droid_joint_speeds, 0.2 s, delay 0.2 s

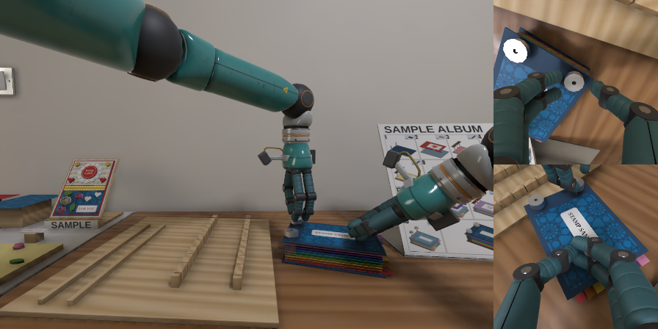R joints 80 13 -24 64 67 -68 47, 625 134 64, 14 76 -63, 98 -18 1, 0, tips 0 -5 145, 12 4 146, -12 3 146. L joints 112 54 -93 56 -74 79 70, 656 268 72, 1 -1 -100, 70 71 0, 33, tips 0 26 146, 12 -24 146, -12 -25 147. Torso joints 400. Base. Head 36 4. Camera 172 53 213, 81 58 -8, 58 -81 0

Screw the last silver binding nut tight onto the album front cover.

[0.00, 0.00, 0.00, 0.00, 0.00, 0.00, 0.00, 1.00, 0.000, -0.005, 0.000, 0.000, 0.000, 0.000, 0.000, 0.000, 0.000, 0.05, 0.02, -0.10, 0.05, 0.08, -0.05, 2.17, 0.74, 0.000, 0.000, 0.000, 0.000, 0.000, 0.000, 0.000, 0.000, 0.000, 0.000, 0.000, 0.000, 0.00, 0.00, 0.00]
